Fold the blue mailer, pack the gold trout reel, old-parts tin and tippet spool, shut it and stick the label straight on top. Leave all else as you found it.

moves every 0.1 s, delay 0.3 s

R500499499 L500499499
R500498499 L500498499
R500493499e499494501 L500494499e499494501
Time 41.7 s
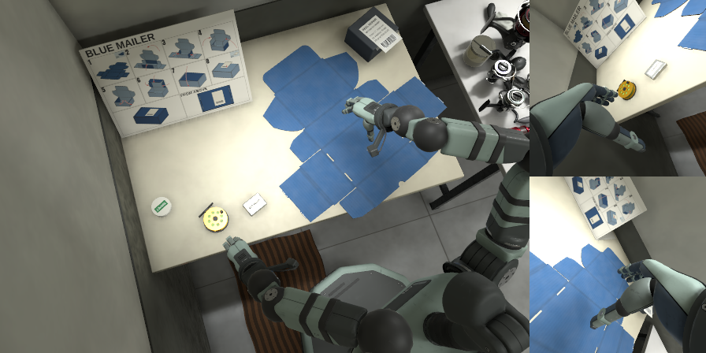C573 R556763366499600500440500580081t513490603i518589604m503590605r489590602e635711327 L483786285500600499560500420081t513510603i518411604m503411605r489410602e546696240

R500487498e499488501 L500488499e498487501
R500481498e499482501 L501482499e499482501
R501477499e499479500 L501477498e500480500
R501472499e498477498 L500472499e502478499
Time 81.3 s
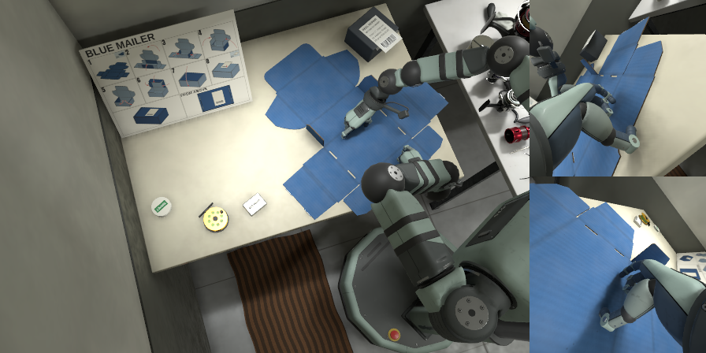C573 R565816383506599490412500453042t510503598i513580599m505536562r492534556e634723390 L603818355499600509525509404034t518494592i513431591m505463562r492467556e559730317

Rt503498501i503497501 L487482511
Ri503496501 L484481513t489489494
R508522494t505498501 L490481510t500502500
R509521494i502496502 L489480511t504506502
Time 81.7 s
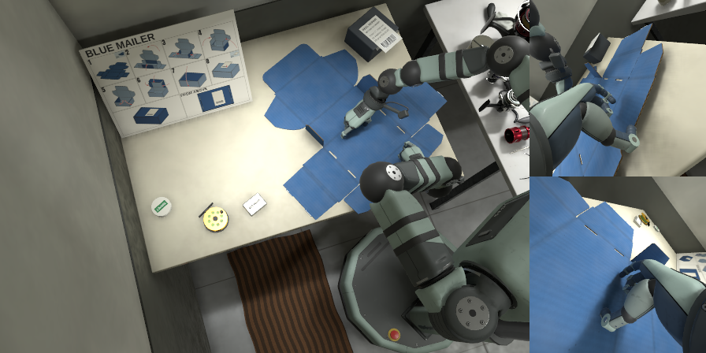C573 R564816383505599490412500453042t508503598i513580599m505536562r492534556e634723390 L601812357498599511525511404029t513489591i513431591m505463562r492467556e557727317

Rt504499501i501496502 L487482516
Rt505499501i501495502 L482487521
L480494523e488495492
Rt506500501i501494502 L479502524e489503494
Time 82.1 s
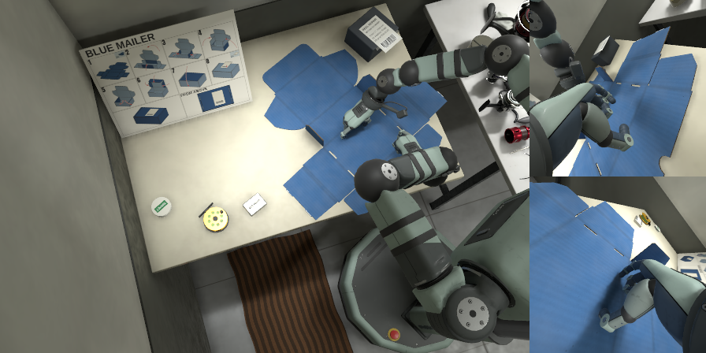C573 R564816383506599490412501452043t510502598i514579599m505536562r492534556e634723390 L596804362498599511525511404028t511488590i513431591m505463562r492467556e553720315

L480508523
Rt507500501i501493502 L482513520
L488511514
Rt507501501i500492502 L494506506
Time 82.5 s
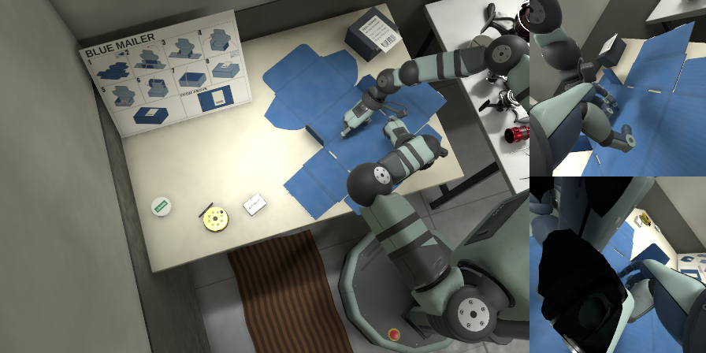C573 R564816383506599490412501452043t510502598i514579599m505536562r492534556e634723390 L588803372498599510525511404030t512490591i513431591m505463562r492467556e549717312

Rt508501501
hold
Ri500491502
Rt509501501
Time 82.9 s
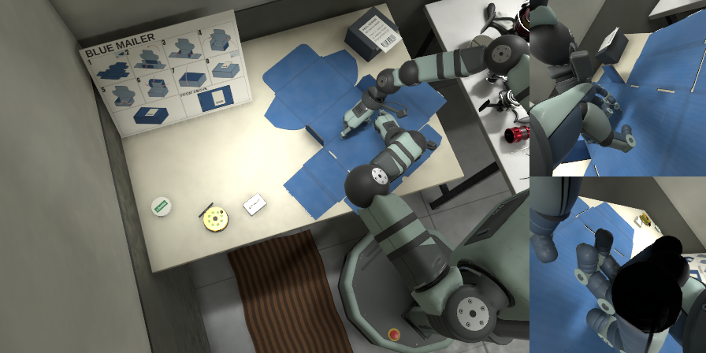C573 R564816383506599490412501452043t510502598i513579599m505536562r492534556e634723389 L584806377498599510525511404030t512490591i513431591m505463562r492467556e548719312

Ri500490502
L500501500
Rt510502500 L501501501
Ri500490501
hold
Rt509502500i501489501
Rt509502500 L501500497
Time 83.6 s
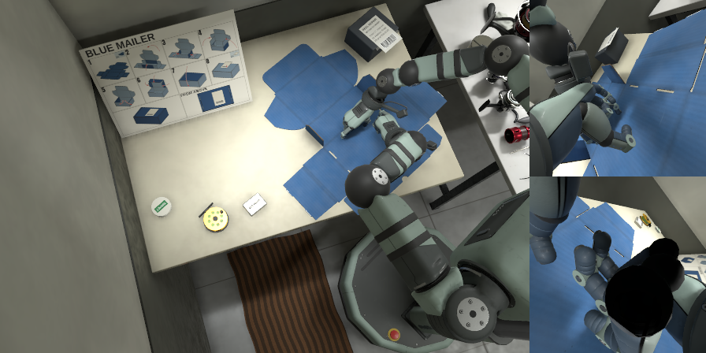C573 R564816383506599490413501451043t511502599i513578600m505536562r492534556e634722389 L584806377498599511525511404030t512490591i513431591m505463562r492467556e548720312

L512499483
L525499469
Ri501489500 L532498462
L532498462e514510508
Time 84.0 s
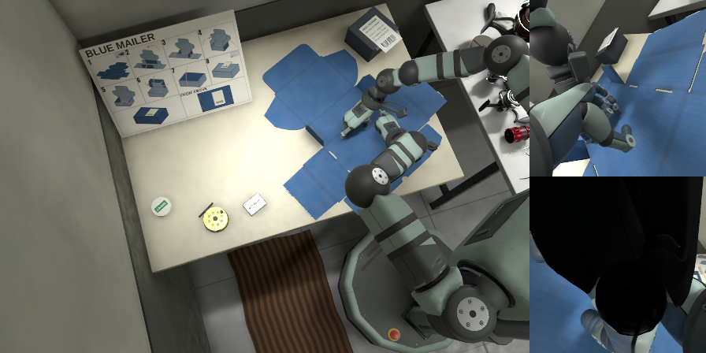C573 R564816382506599490413500451042t513502599i513577600m505536562r492534556e634723389 L585806376498599511525511404030t512490591i513431591m505463562r492467556e549720312

L530500464
L526505467
Ri500488501 L519518477
Rt506501500 L511530486499500501500
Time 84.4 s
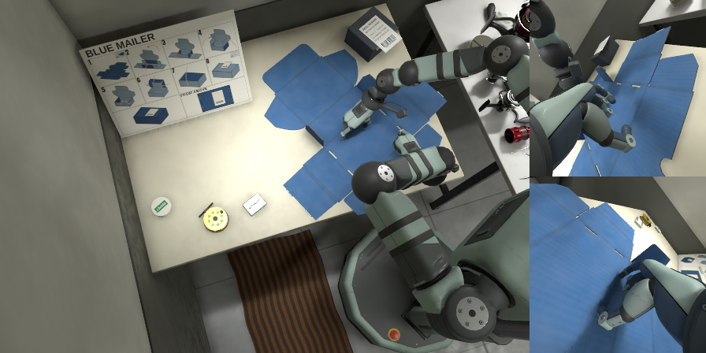C573 R564816382506599490413501451042t514503598i513577599m505536562r492534556e634723389 L598805360498599511525511404030t512490591i513431591m505463562r492467556e552721314

L504522494
L501508498
Ri501487501
hold
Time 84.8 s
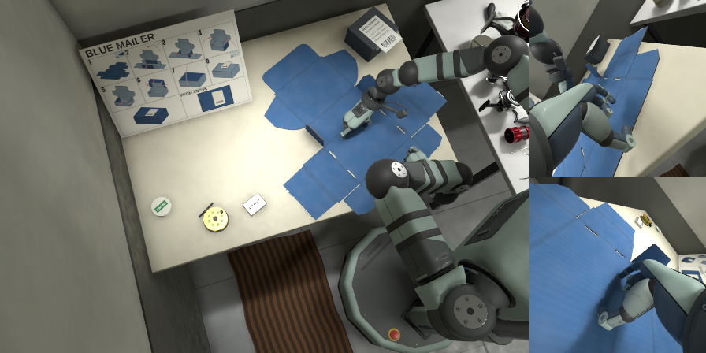C573 R564816382506599490413501451042t513503598i512577599m505536562r492534556e633723389 L605814351497599510525511404030t512490591i513431591m505463562r492467556e561729318

Rt505501501 L499501501
L499500504500498500500
L500500507500497499500
Ri502487502 L501500506500498499500
Rt505501501 L500500502500499500500
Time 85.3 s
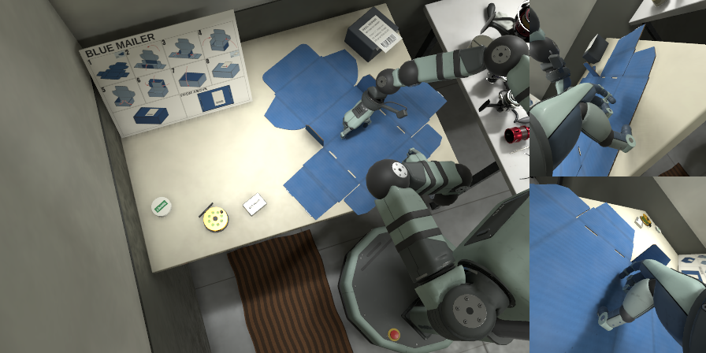C573 R564816382506599490413501451042t513502598i512577599m505536562r492534556e633723389 L605814351497599510525511404030t512490591i513431591m505463562r492467556e562730318

hold
Ri502487501
Rt504502501 L500502500
Rt503502501 L500509500
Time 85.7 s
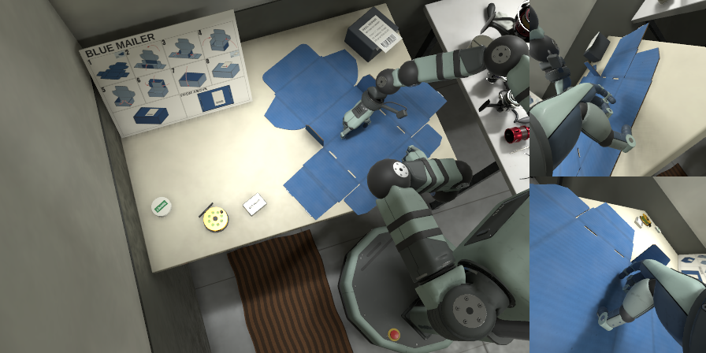C573 R564816382506599490413501452042t513502599i512577599m505536562r492534556e633723389 L605814353497599510528510404030t512490591i513431591m505463562r492467556e563730319

L499514500
L499511500
L500505501
Rt502502500 L500503500
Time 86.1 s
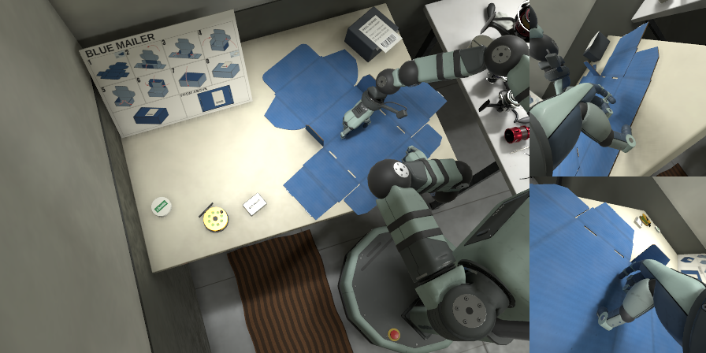C573 R564816382506599490412501452042t513502599i512576599m505536562r492534556e634723389 L605816353497599510528511404030t512490591i513431591m505463562r492467556e563731319

Lt501501500
Rt502502500
L499502500
Rt501502500
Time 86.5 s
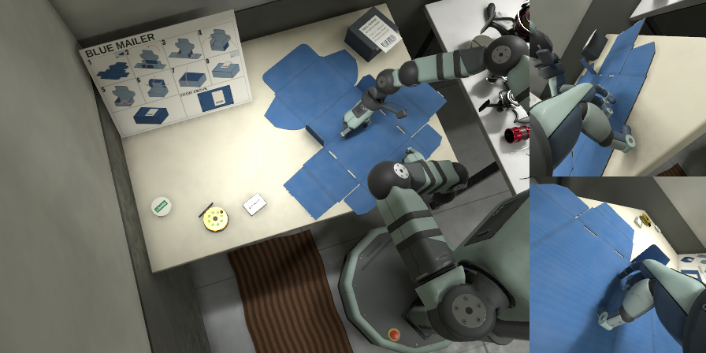C573 R564816382506599490412501452042t513502599i512576599m505536562r492534556e634723389 L605818353497599510528511404029t512489590i513431591m505463562r492467556e563732319

hold
Lt502502501
hold
L500502500
Ri502487500 L500502500
hold
L497502503e496502498
L495502506e492504496
L492502508t501501500e490503495
Ri502489501 L492502508e490502496
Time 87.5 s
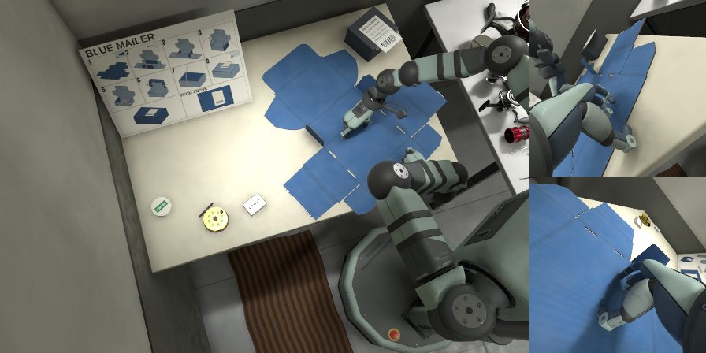C573 R564816382506599490412501452041t512502598i513576599m505536562r492534556e634723389 L605818353497599510528510404030t512490591i513431591m505463562r492467556e563732319

Le494503497
L496503504
Ri502490502 Lt498497499
L496503503t497496499
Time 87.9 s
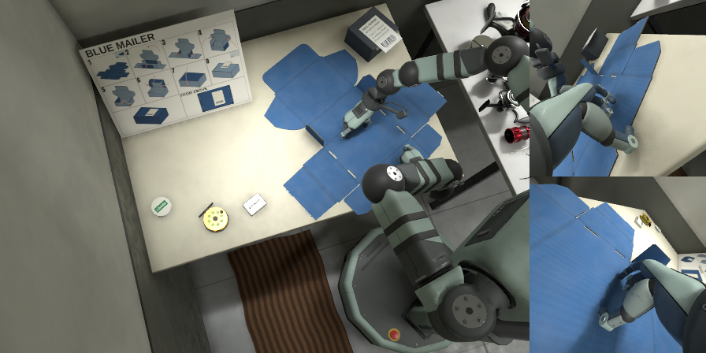C573 R564816382506599490412501452041t512502598i513575599m505536562r492534556e634723389 L604818355498600509527510404033t515493591i513431591m505463562r492467556e560733317

Rt501501501 L495503504t497495499
Ri502491502 L492503507t496495499
L489502511t496494499
L488500512
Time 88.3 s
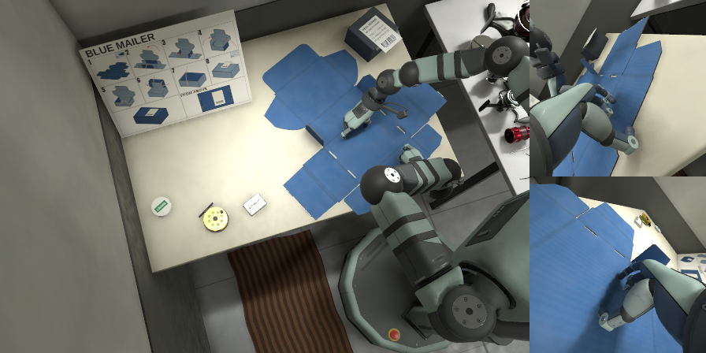C573 R564816382506599490412501452041t512502598i513575599m505536562r492534556e634723389 L604818355498600509527510404034t515494591i513431591m505463562r492467556e559733317

Ri503492501 L488498511t494492498
L489494510t492490497
L489490510t491489496
L487487510t490488494
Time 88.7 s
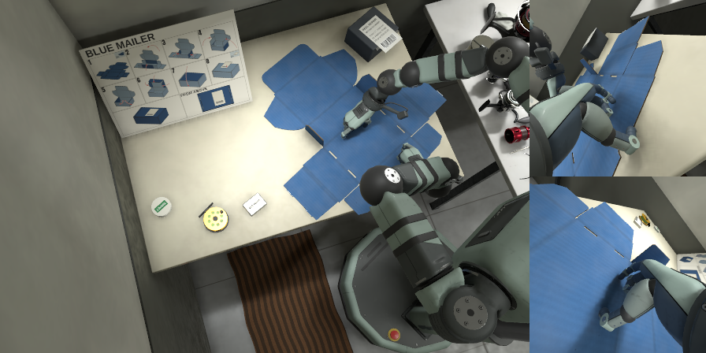C573 R564816382505599490412500453040t510503598i512575599m505536562r492534556e634723389 L603818356498600509527509404036t518495592i513431591m505463562r492467556e558732316

Ri503493501 L486484510t489487493
R510522495 L484482512t488487493
Rt507498502i503494502 L482481514t488488492
L487481513t496499498
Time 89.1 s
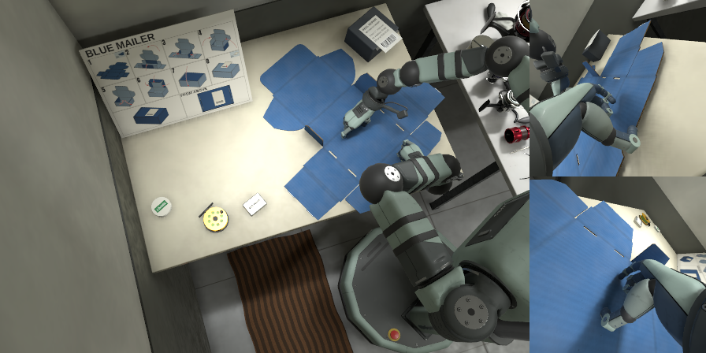C573 R564816382506599491412500452039t508504598i512575599m505536562r492534556e634723389 L603814358499600509528509404035t519495593i513431591m505463562r492467556e558730317

Rt507499502 L488479512t504507502
Ri501497502 L486483516t505509503
Ri500499502 L481489521t504506502e487492491
Rt508500502i500499502 L479498524
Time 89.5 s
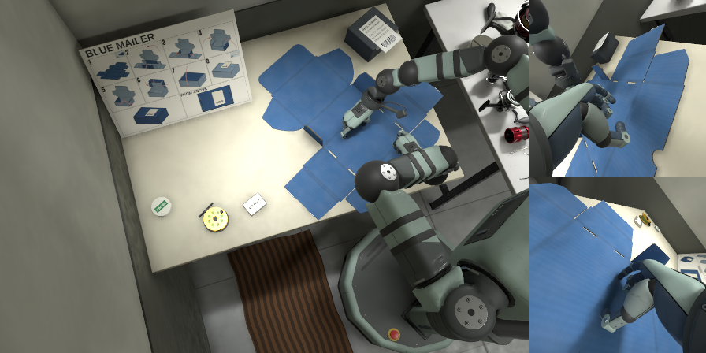C573 R563816383506599490412501452039t508503598i514572599m505536562r492534556e634723389 L596807363497599510528510405021t507481587i513431591m505463562r492467556e554723316

Ri500500502 L479506523
L481511521
R511522495t509499502i500501502 L484512518
Ri500502502 L491509510
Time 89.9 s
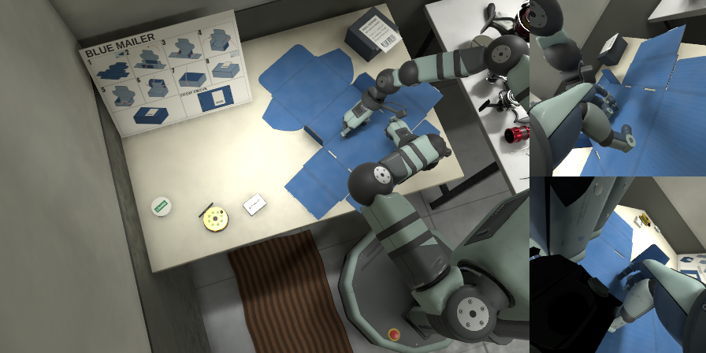C573 R563816383506599490412500452039t508503598i514573599m505536562r492534556e634723389 L589802371497599510528510404030t513490591i513431591m505463562r492467556e550719313

Ri500502501 L497503503
Ri500503501
hold
Rt510499501i500504501 L501500498
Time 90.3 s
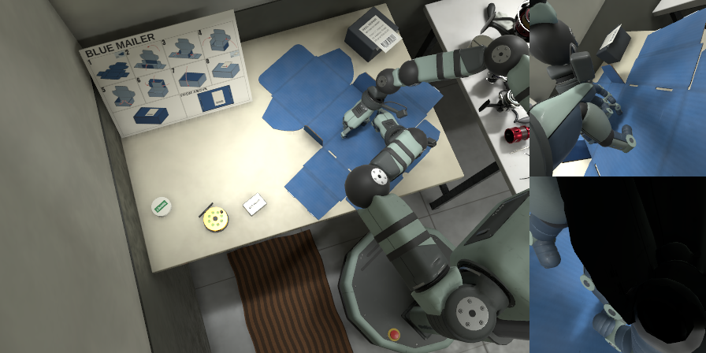C573 R564816383506599490413500451039t508503598i513573600m505536562r492534556e634723389 L583806379497599510528510404030t513490591i513431591m505463562r492467556e549721312

L513500485
Ri499505502 L526499470e504504503
Rt510498502 L533499463e508509506
Ri499505502 L533499463
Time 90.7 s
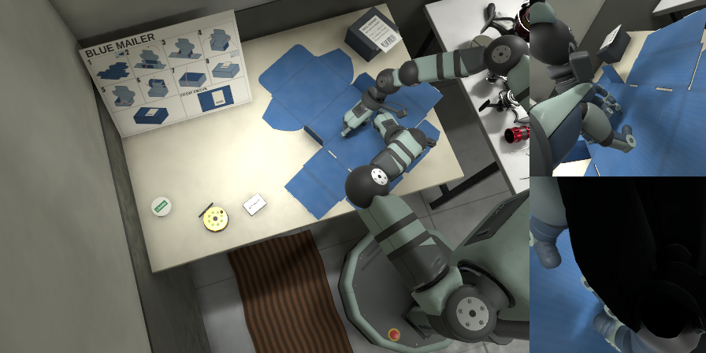C573 R564816383506599491413501451039t507504598i513574599m505536562r492534556e634723389 L583806378497599510528511404030t513490591i513431591m505463562r492467556e549721312

Rt510497502 L532500465
L528504468e528507513
Ri499506501 L520519477e525512511
Rt510497501 L511530487e517519505
